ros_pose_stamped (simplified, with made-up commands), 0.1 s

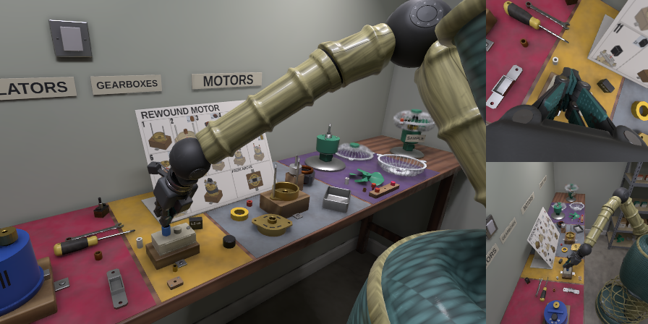R 606 341 120, 49 30 -82, 52 -85 0, 0. Camera -74 313 518, 90 -24 -35, -25 -97 2
pose: {position: {x: 0.6058, y: 0.3413, z: 0.1203}, orientation: {x: -0.919, y: -0.257, z: -0.287, w: 0.082}}
gripper: {position: 0.0000}

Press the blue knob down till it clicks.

pose: {position: {x: 0.6060, y: 0.3413, z: 0.1201}, orientation: {x: -0.920, y: -0.258, z: -0.286, w: 0.080}}
